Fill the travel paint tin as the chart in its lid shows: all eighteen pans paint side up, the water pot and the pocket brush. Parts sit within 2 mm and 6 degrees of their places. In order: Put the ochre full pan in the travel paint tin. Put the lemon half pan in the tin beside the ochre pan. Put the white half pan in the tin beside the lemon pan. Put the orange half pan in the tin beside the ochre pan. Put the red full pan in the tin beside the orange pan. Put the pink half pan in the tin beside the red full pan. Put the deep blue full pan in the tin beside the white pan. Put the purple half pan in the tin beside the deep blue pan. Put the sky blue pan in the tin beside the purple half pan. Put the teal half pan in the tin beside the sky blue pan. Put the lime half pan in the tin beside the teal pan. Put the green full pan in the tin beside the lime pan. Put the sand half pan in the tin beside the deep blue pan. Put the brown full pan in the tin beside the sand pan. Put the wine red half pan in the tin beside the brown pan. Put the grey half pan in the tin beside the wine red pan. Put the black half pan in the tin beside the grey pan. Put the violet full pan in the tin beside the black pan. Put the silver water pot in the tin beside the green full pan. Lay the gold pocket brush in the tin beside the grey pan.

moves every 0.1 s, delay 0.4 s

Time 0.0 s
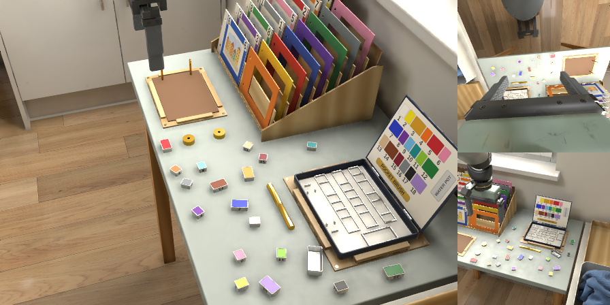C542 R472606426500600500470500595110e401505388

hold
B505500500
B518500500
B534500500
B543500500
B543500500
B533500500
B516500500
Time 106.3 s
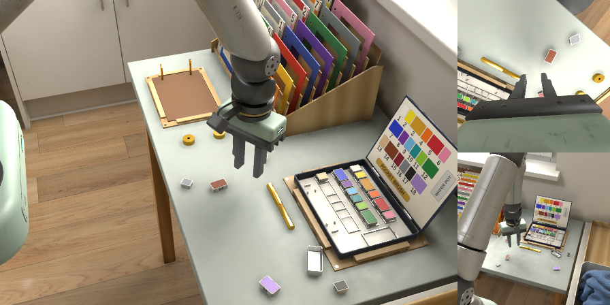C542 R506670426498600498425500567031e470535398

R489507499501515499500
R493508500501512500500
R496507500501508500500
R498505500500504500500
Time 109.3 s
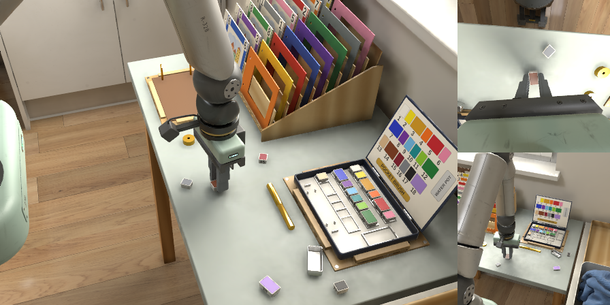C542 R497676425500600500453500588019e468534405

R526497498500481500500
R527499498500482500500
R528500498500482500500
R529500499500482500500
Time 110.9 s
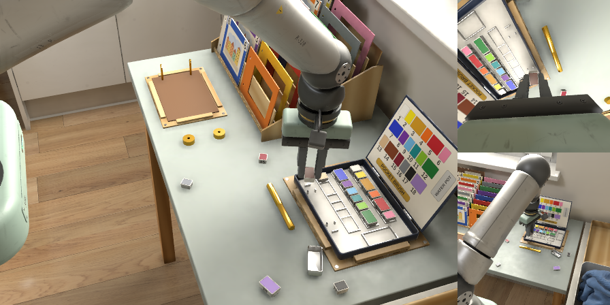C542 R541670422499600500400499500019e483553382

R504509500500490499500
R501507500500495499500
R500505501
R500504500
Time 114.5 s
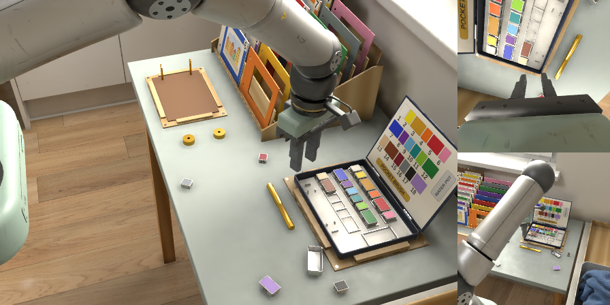C542 R534670432500600500431500428031e484555382

R482501513500483500500
R486503511501483500500
R489506509501484500500
R493508505500487500500
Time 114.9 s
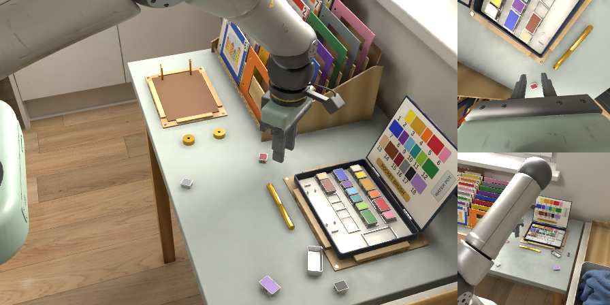C542 R525670439500600500452499412031e484553383

R496508503500490500500
R499506501500494500500
R500504500
hold
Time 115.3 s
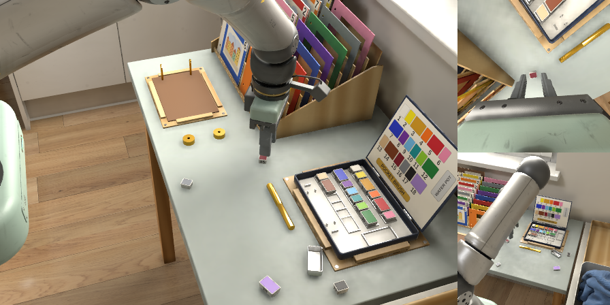C542 R519672443500600500477500403031e484554385

hold
hold
R500506500500499500500
R499511500
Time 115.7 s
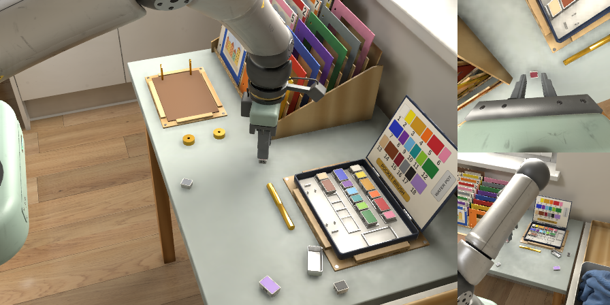C542 R519674444500600500482500402031e485556385

R499511500
R500508500
R501505500
R500503500
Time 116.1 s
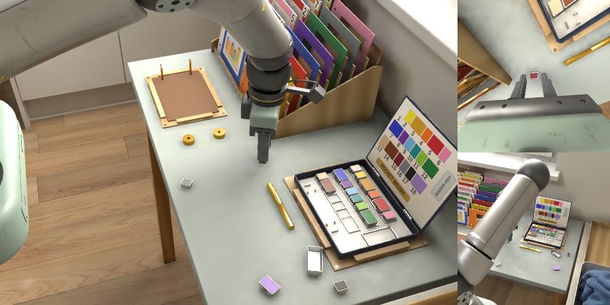C542 R519677443500600500483500401031e485557385

R500501500
hold
R500500500500500500486
hold
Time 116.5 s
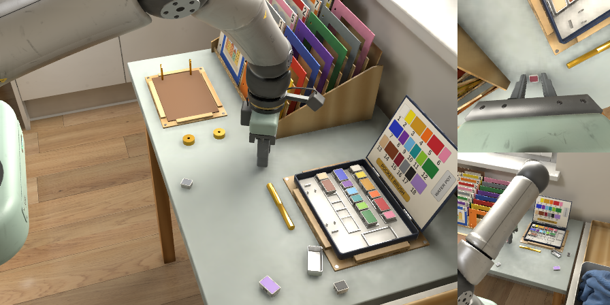C542 R519679443500600500483500401031e486558386

hold
hold
hold
hold
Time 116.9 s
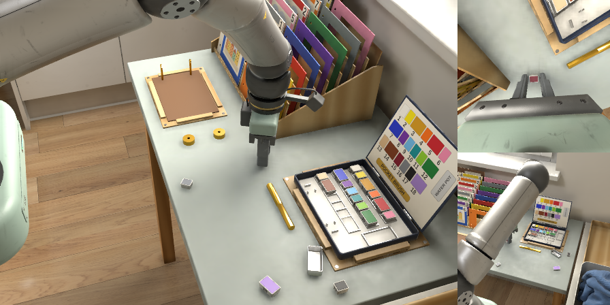C542 R519679444500600500483500401018e486559386

R500493500500501500500
R501486499500503500500
R503481497500509500500
R507480494500514500500
R513484489500517500500
R517492484500517501500
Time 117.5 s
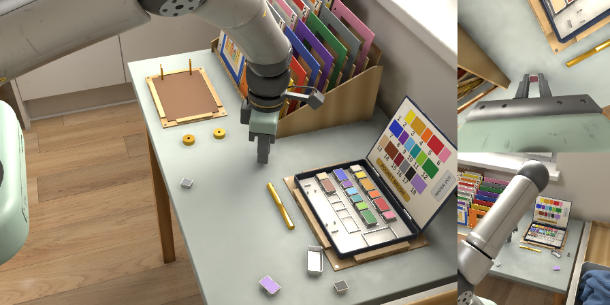C542 R519676443500600500481500402019e485556385

R521497480500517500500
R522500479500518500500e502505489
R523500479500518500500e503507489
R523500479500517500500
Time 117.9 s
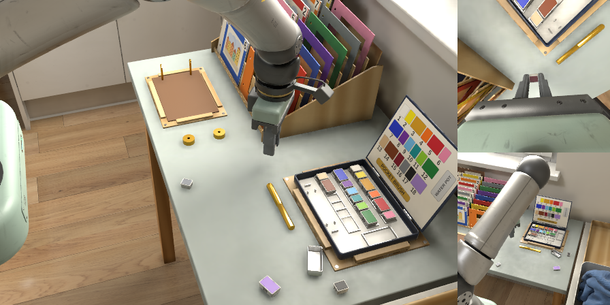C542 R524670439500600500459500409019e483553383

R523500479500517500500
R523500479500518500500
R523500479500518500500
R522500480500517500500
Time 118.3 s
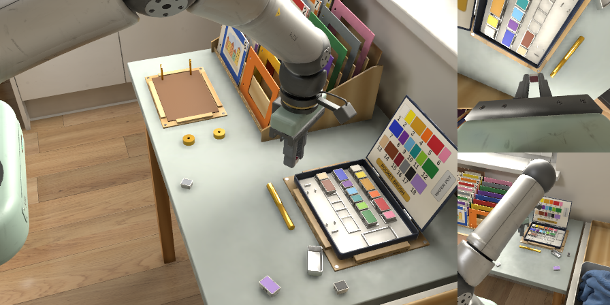C542 R534669430500600500436500423019e484555379

R519501482500517500500
R515502485499517499500
R510504491499516499500
R506507495500515500500
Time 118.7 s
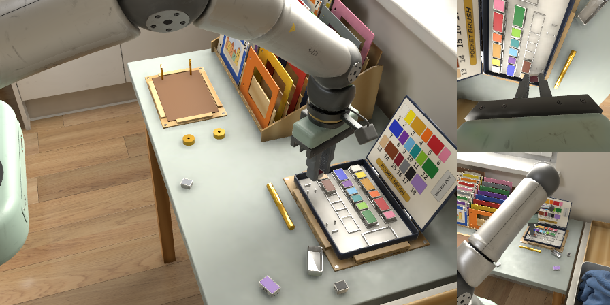C542 R545670419500600500416500446019e485558376

R503508498500510500500
R501507499500504500500
R500506500500501500500
R500504500
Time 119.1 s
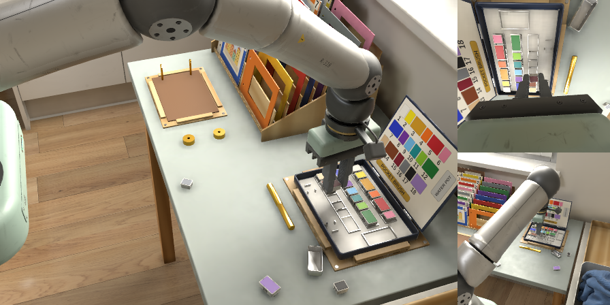C542 R549671416500600500406500466019e486560377

hold
R500500500
hold
hold
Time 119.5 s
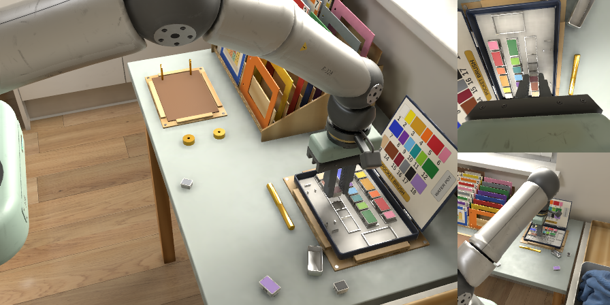C542 R549674416500600500405500469019e487562377

R500503500
R500506500500501500500
R500508500
R500507500
R500505500
hold
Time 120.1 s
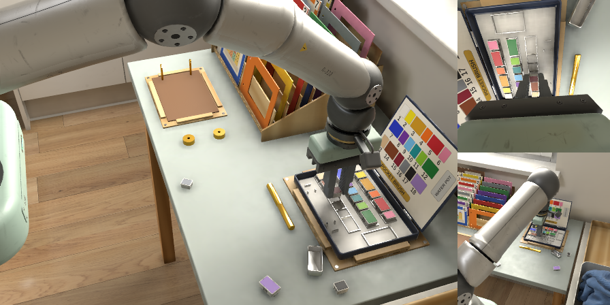C542 R549675415500600500405500469019e487562377

hold
R500500500500500500504
hold
hold
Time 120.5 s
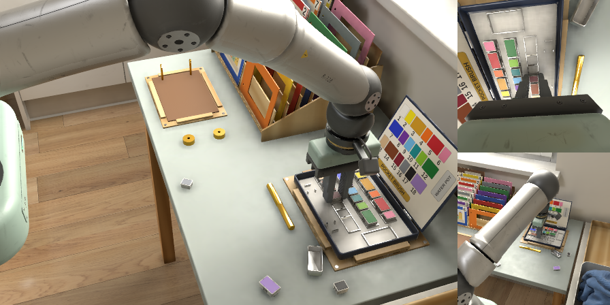C542 R549677416500600500405500470019e488564378

hold
R500499500
R500494500
R498488500
R493484501500503500500
R486484502500507500508
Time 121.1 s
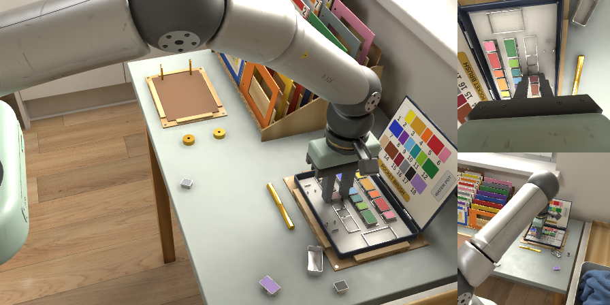C542 R549677416500600500405500470023e488564378

R474489504500510500500
R462496506500511500500
R453500508500511500500e485473504
R448500508500511501500
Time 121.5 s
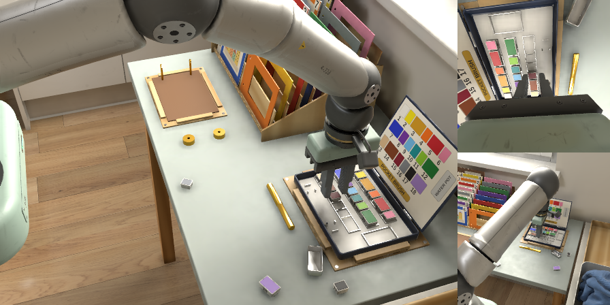C542 R547672416500600500404500473023e485557378

R447500508500511501500
R446500509500512500500
R446500509500512500500
R446500508500511501500
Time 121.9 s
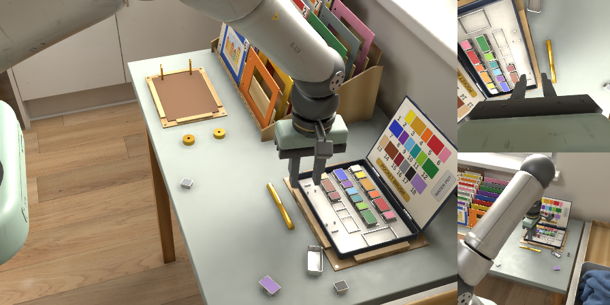C542 R527670419500600500400500492031e479545380

R448500508500511501500
R452500508500512500500
R460503507500512500500
R469506504500511501500
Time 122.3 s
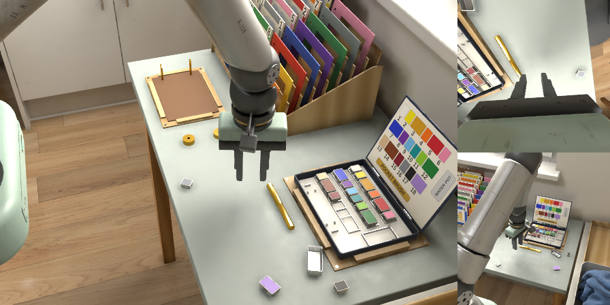C542 R506670422501600500400501507031e470534389

R481508503500509501500
R490508502500506500500
R495506501500503500500
R498504500
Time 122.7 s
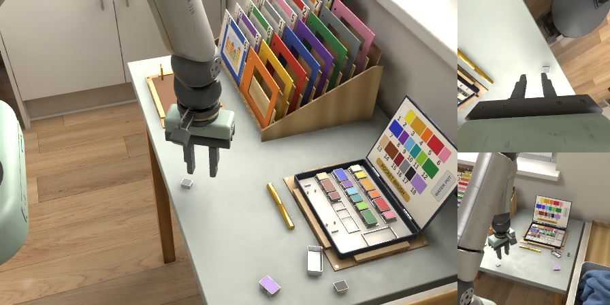C542 R486671425501600500403501525031e463529400

hold
hold
hold
R500506500
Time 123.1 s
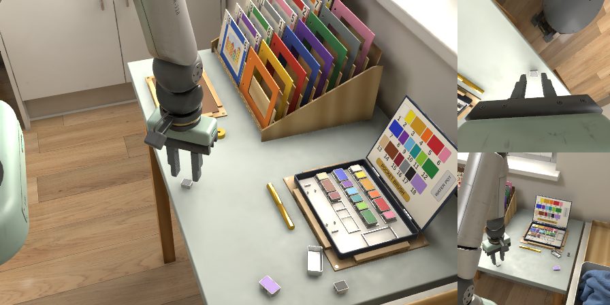C542 R482674426500600500405500533031e463529404

R500511500
R501511500
R500508500
R500505500
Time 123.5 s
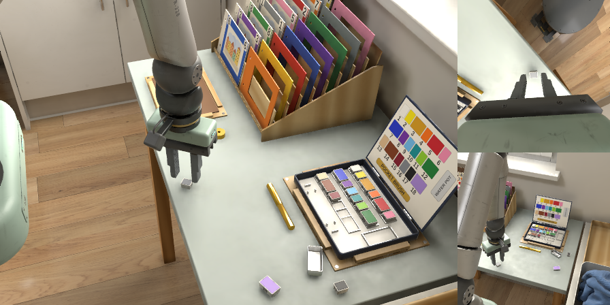C542 R482674426500600500405500533031e464530405

hold
R500501499
R500501500500500500486
hold
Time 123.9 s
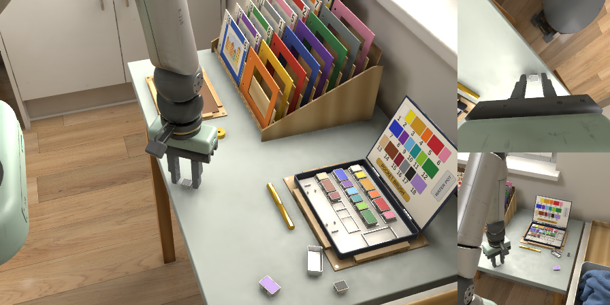C542 R482679426500600500405500532031e466533407

hold
hold
hold
hold
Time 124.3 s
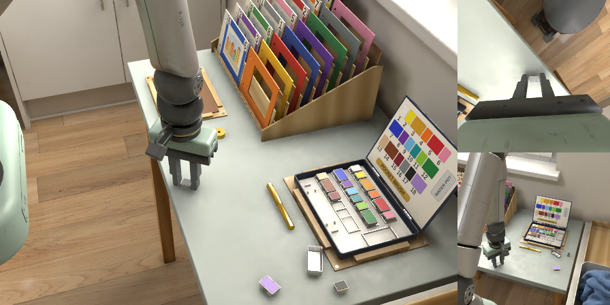C542 R482679426500600500405500532018e466533408

R500493500500499500500
R501486500500498500500
R507481498500495500500
R515480496500492500500
R529485493500490500500
R540492491500490501500
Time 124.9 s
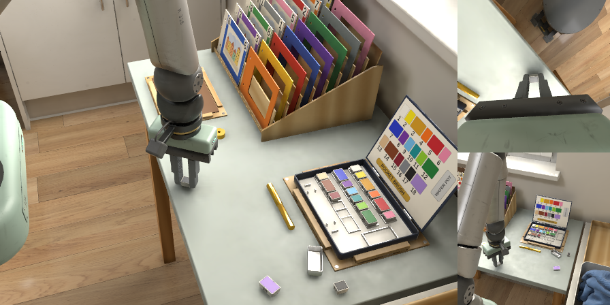C542 R482676426500600500405500531019e465531405

R548497490500490501500
R550499489500490500500
R551500489500490499500
R552501488500489499500
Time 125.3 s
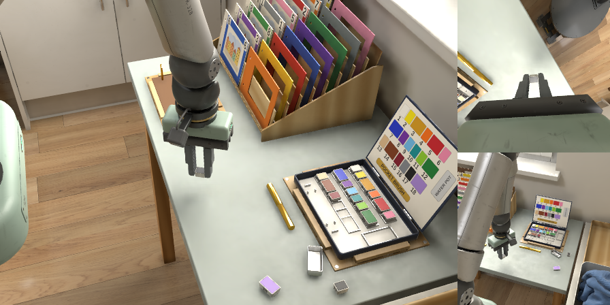C542 R494670423500600500402500518019e467531392

R552500488500489500500
R551500489500490500500
R551500489500490499500
R550500490500490499500
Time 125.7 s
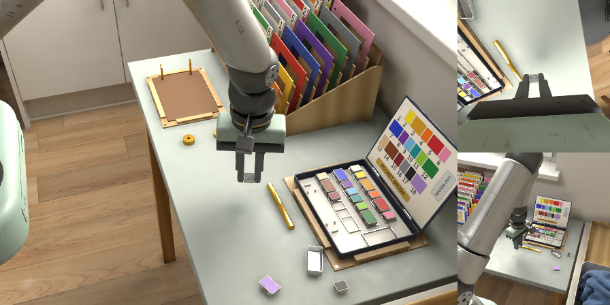C542 R516670418500600500400500502019e475539382

R543501490500490500500
R535502493500490500500
R524504495500490499500
R514507497500491499500
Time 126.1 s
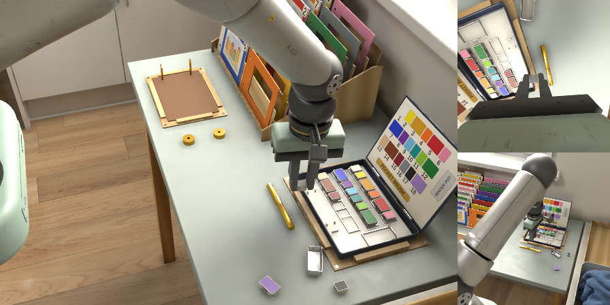C542 R539669413500600500401500486019e482551376

R506508498500495499500
R502508500500498499500
R500506500
R500503500
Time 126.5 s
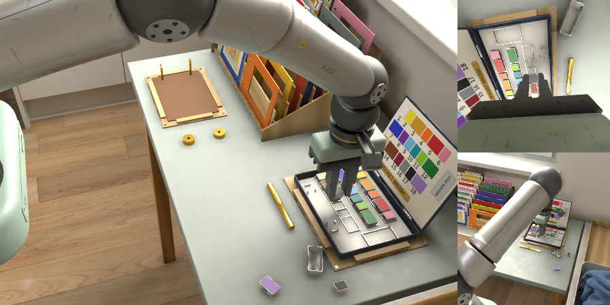C542 R550671411500600500404500471019e486560374

R500501500
hold
hold
hold
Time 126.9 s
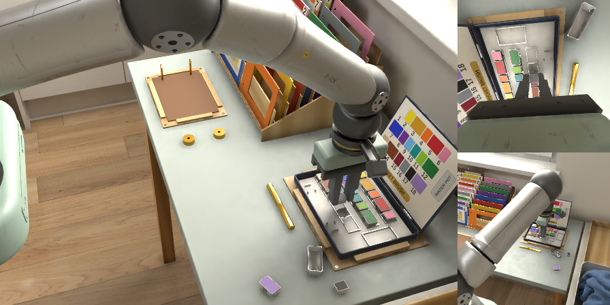C542 R551674411500600500405500470019e487562375

R500503500
R500507499500500501500
R500508499e503509496
R500507500e502507496
R500504500e501503499
hold
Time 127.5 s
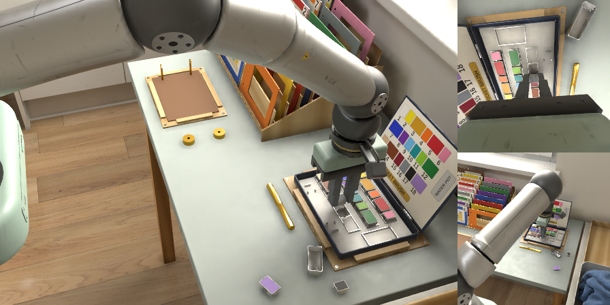C542 R551675411500600500405500470019e487563375

hold
R500500500500500500504
hold
R500499500
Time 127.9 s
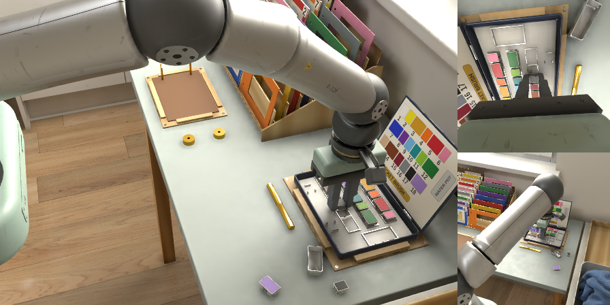C542 R551677411500600500405499470019e488565374

R500494500
R500488499
R500484493
R498484486500499500508
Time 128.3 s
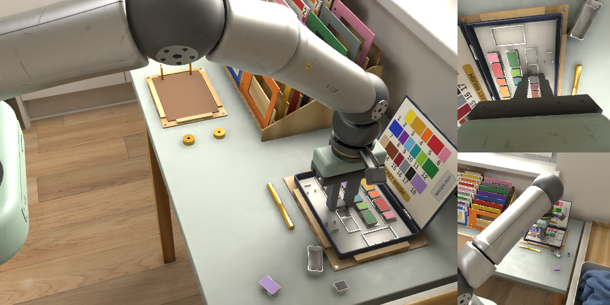C542 R551677411500600500405499470023e488565374

R496490475
R495496464
R494500455
R494500451
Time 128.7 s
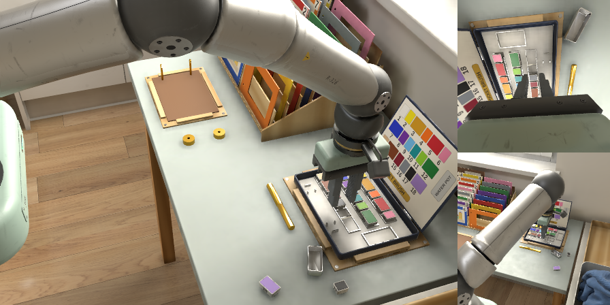C542 R550671408500600500405500469031e486560371

R494500452
R494500454
R494503462500499500500
R496506470
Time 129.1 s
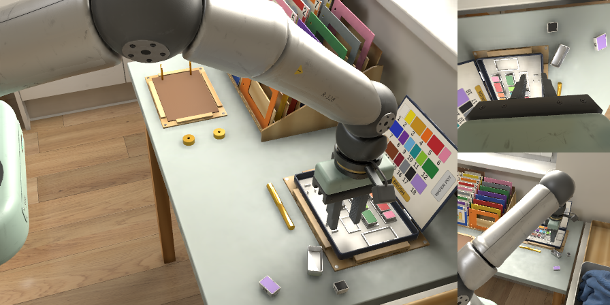C542 R548670389500600500405500469031e482557360

R498508481
R499508490
R499507496
R500504498
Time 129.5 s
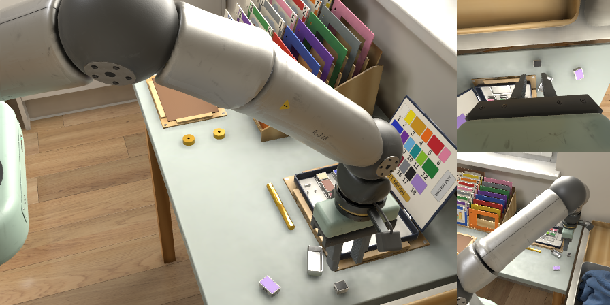C542 R546671372500600500405500468031e478557351

hold
hold
R500506500
R500511499
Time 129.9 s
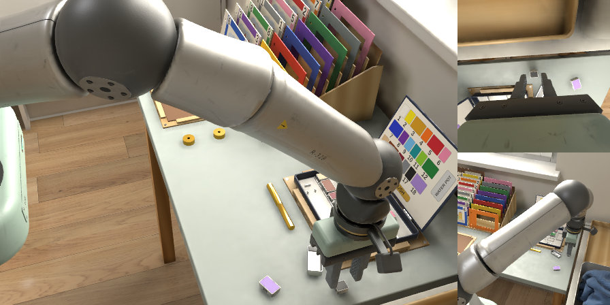C542 R545674369500600500405500468031e478558349

R500512499
R500508500
R500505500
R500503500
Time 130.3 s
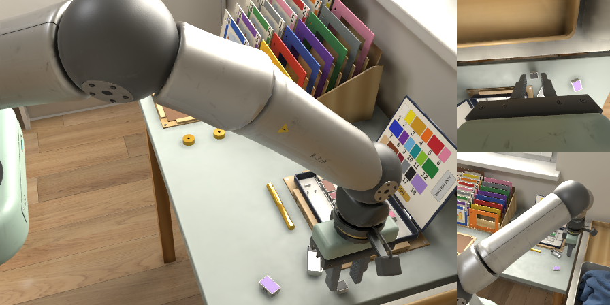C542 R545677369500600500405500468031e479560349

hold
hold
R500500500500500500486
hold
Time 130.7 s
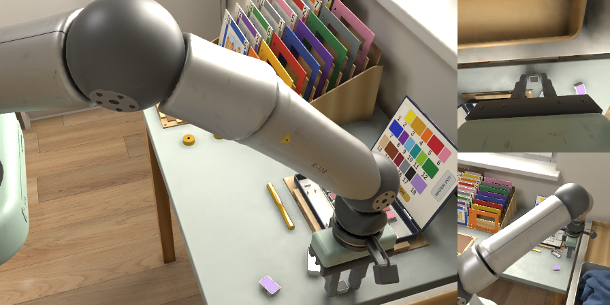C542 R545679369500600500405500468031e480561350

hold
hold
hold
hold
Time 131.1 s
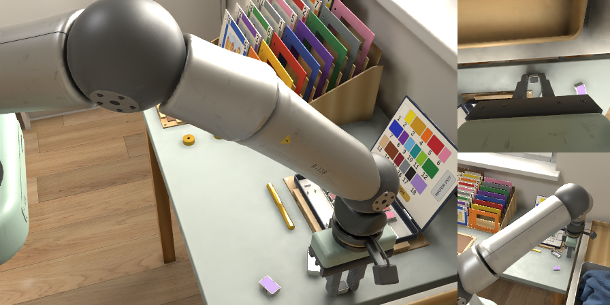C542 R545679369500600500405500468018e480561350

R500493500
R500486501
R501481506
R502480513
R504484524e500493509
R506492532500501500500
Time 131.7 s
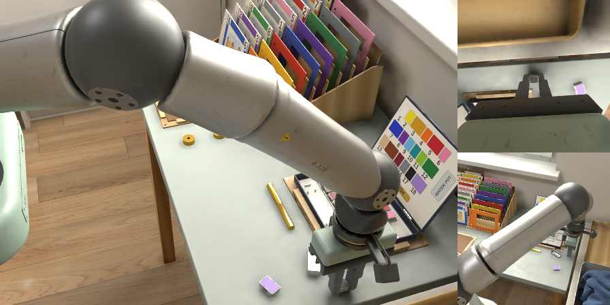C542 R545676369500600500405500468019e479559350

R508497538
R508499542
R507500542
R507501540
